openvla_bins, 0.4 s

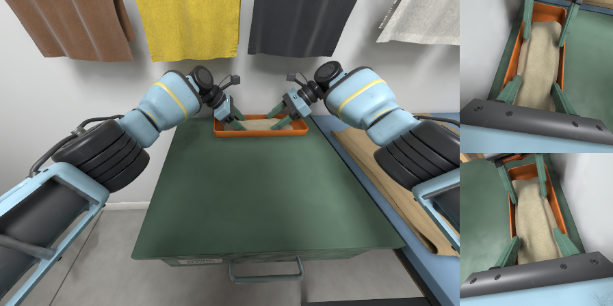R 158 -117 569, -68 51 53, -3 -74 67, 68. L 46 -110 570, 67 47 57, 2 76 -65, 62. Base. Head 0 45. Camera 1154, 0 -71 -71

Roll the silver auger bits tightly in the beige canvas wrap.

128 128 127 129 127 127 158 128 128 131 126 128 128 135 128 128 128 128 128
